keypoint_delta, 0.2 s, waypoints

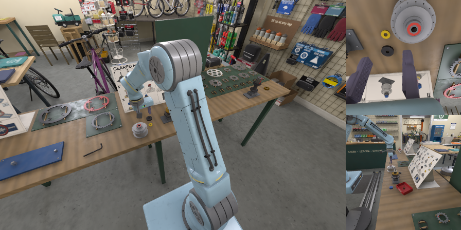R -174 505 504, 0 100 0, -87 -1 -49, 48. Camera 641, 0 71 71, 100 0 0

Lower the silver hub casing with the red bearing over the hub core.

R470522481502500496498500505
